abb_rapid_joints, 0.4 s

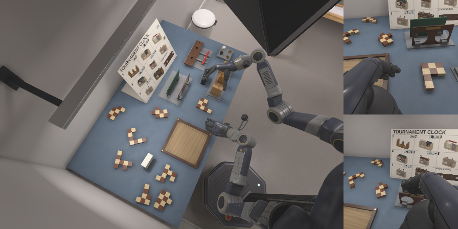R joints 6 51 2 66 45 -89 -1, 628 -100 289, -20 61 -76, 95 30 0, 96, tips 15 -12 123, 21 106 124, 4 106 125, -13 107 122, -28 104 102. L joints 8 16 -64 93 -26 -75 107, 480 -37 111, 32 -43 -84, -80 -61 0, 96, tips 15 12 123, 21 -106 124, 4 -106 125, -13 -107 122, -28 -104 102. Torso joints 678. Base. Camera 398 417 1208, 25 -24 -94, -65 -76 2
T_ROB_R: MoveAbsJ [6.3,50.6,2.4,65.7,44.6,-89.2,-1.1], vmax, fine, tool0;
T_ROB_R: g_MoveTo 96.0;
T_ROB_R: Set_thumb [14.9,-12.1,123.1];
T_ROB_R: Set_index [21.1,105.7,124.2];
T_ROB_R: Set_middle [4.0,106.3,125.3];
T_ROB_R: Set_ring [-12.5,106.7,121.6];
T_ROB_R: Set_little [-28.1,104.4,102.2];
T_ROB_L: MoveAbsJ [8.3,16.3,-63.6,93.1,-26.3,-74.9,107.3], vmax, fine, tool0;
T_ROB_L: g_MoveTo 96.0;
T_ROB_L: Set_thumb [15.0,12.0,123.1];
T_ROB_L: Set_index [21.1,-105.7,124.2];
T_ROB_L: Set_middle [4.0,-106.2,125.3];
T_ROB_L: Set_ring [-12.5,-106.9,121.5];
T_ROB_L: Set_little [-28.1,-104.4,102.2];
Set_torso [677.7];
Set_base [0.0,0.0,0.0];

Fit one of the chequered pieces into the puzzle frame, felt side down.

T_ROB_R: MoveAbsJ [6.1,50.7,2.3,65.3,44.5,-88.9,-1.1], vmax, fine, tool0;
T_ROB_L: MoveAbsJ [8.6,16.3,-63.5,93.2,-25.8,-74.9,106.9], vmax, fine, tool0;
T_ROB_L: Set_index [21.1,-105.6,124.2];
Set_base [21.6,8.8,-2.7];
